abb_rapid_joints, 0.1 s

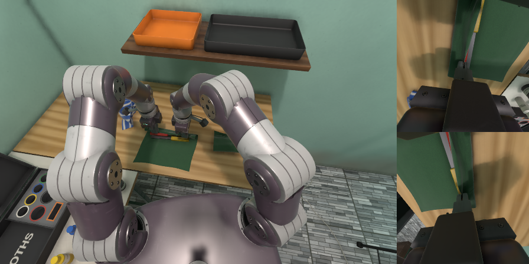R joints -28 24 38 77 0 41 -47, 440 12 808, 1 1 -100, 96 -27 1, 2. L joints -6 31 22 89 0 38 -99, 480 147 806, -1 0 -100, -96 26 1, 2. Torso joints 598. Base. Head -6 56. Camera 13 -6 1461, 55 -6 -83, -10 -100 0
T_ROB_R: MoveAbsJ [-27.8,23.7,37.8,76.9,0.1,40.8,-46.9], vmax, fine, tool0;
T_ROB_R: g_MoveTo 2.2;
T_ROB_L: MoveAbsJ [-5.8,31.0,22.1,89.4,0.0,37.9,-99.5], vmax, fine, tool0;
T_ROB_L: g_MoveTo 1.9;
Set_torso [597.8];
Set_base [0.0,0.0,0.0];
Set_head [-5.7,56.1];

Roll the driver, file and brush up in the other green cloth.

T_ROB_R: MoveAbsJ [-28.5,22.7,38.4,78.1,0.2,40.0,-46.1], vmax, fine, tool0;
T_ROB_R: g_MoveTo 0.0;
T_ROB_L: MoveAbsJ [-5.4,29.5,23.0,91.5,-0.2,36.6,-99.7], vmax, fine, tool0;
T_ROB_L: g_MoveTo 0.0;
Set_base [-0.1,-0.2,0.0];
Set_head [-5.6,56.1];
